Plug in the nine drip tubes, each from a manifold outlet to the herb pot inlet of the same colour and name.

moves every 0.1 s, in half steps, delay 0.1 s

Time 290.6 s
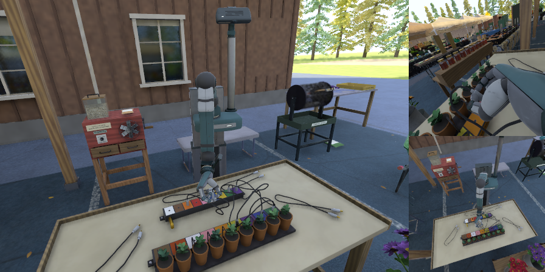C522 R506644416553553434422500437002t519534606i518557608m506546563e500533491

R527584465
R513572452500498500500t500512494i503488493
R506550458t500514492i503486491
R501530474t501516491i504484490
R498514487t501518489i504483488
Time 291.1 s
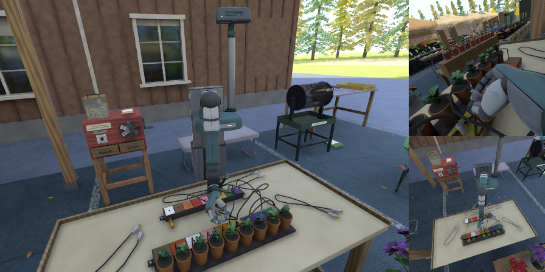C522 R513664408556553437425500434002t519534606i518557608m506546563e504553484

R497504495500500500500t500515492i503486491m500500499
R498500500t499510494i502489493
Rt499509495i502490494
hold
Rm500500501
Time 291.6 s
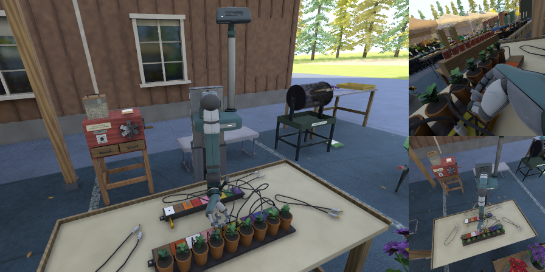C522 R513666406556553437425500434002t519534606i518557608m506546562e504556484

R502502498495502493500
R507510493485506483500
R510512492483506480500
R505506495490504488500
hold
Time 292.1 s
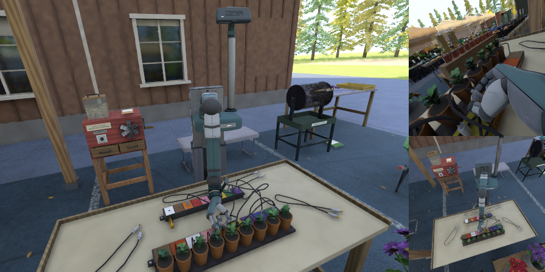C522 R515667405559543431423502436002t518534606i518557608m506546563e505561483

hold
Ri502490493
R500502498
R501504496
R501506496t500510495i503489493
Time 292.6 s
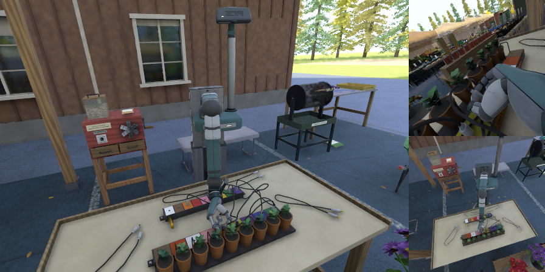C522 R515667405559541430423502436002t518534606i518557608m506546563e505562483

R501508496t500512493i503487491
R503508494t500515492i502485490
R507508493t502517490i499484489
R507510497t503519489i502482487
Rt503521487i504480485
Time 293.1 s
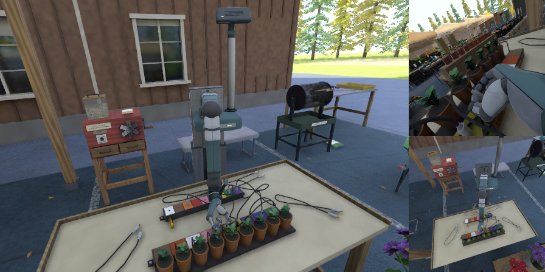C522 R514668405559540430423502436002t517534606i519557608m506546563e505564483

R505508497t503520488
hold
hold
R504500501
R502494502501502496500
R498494498500508478500
